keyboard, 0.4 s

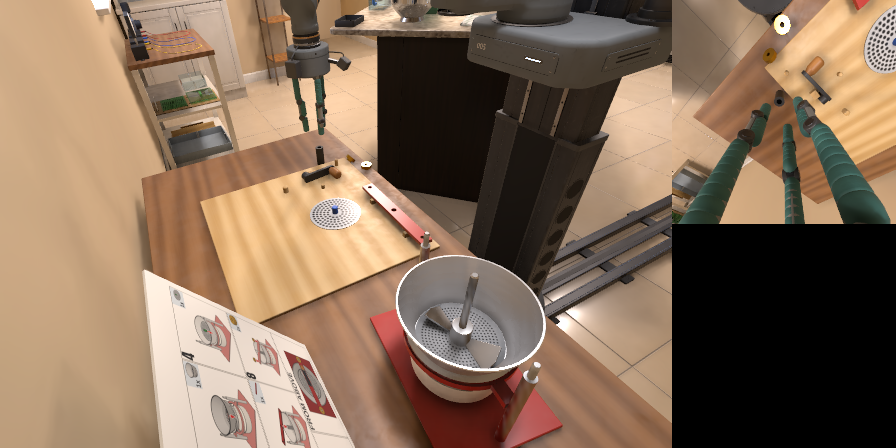R -83 411 924, 0 100 -1, 45 -1 -89, 41. Camera 533, -5 63 77, 100 7 0

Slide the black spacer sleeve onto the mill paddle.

> a1 f21 w7 e1
